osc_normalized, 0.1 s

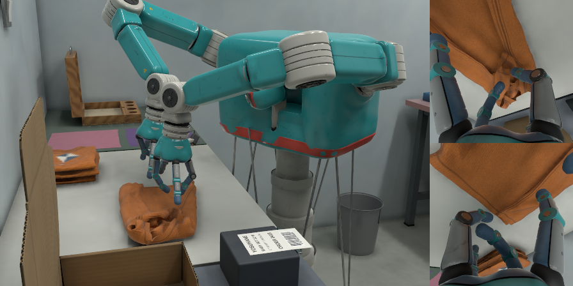R 403 -180 72, 21 -12 -97, 85 -48 24, 0, tips 0 -27 119, 75 0 122, 0 -31 87, -75 0 122. L 478 6 78, 14 -8 -99, -88 45 -16, 18, tips 0 30 123, 96 0 109, 0 -1 119, -96 0 109. Base. Camera 1097 796 484, -67 -69 -28, -72 70 0

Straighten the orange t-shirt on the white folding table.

[-0.024, 0.017, -0.002, 0.010, 0.012, 0.015, 0.97, 0.000, -0.138, 0.028, 0.131, 0.000, -0.081, 0.000, 0.063, 0.083, -0.127, 0.000, -0.082, -0.005, -0.001, -0.007, 0.010, 0.012, -0.001, 0.67, 0.000, -0.051, 0.000, 0.000, 0.000, 0.000, 0.000, -0.085, 0.022, 0.000, 0.000, 0.000, 0.000, 0.000, 0.000]
